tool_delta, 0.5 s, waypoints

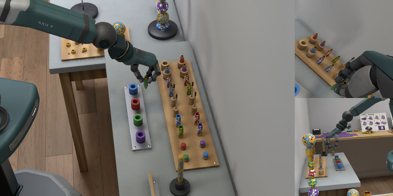R -35 1086 1103, 1 100 1, 99 -1 16, 4, tips 16 37 124, 24 54 125, 7 59 125. Base. Camera 1210, -2 73 68, 100 2 0

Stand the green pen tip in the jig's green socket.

R429462538501499516496t501510497i499496498m500494497 B500500500
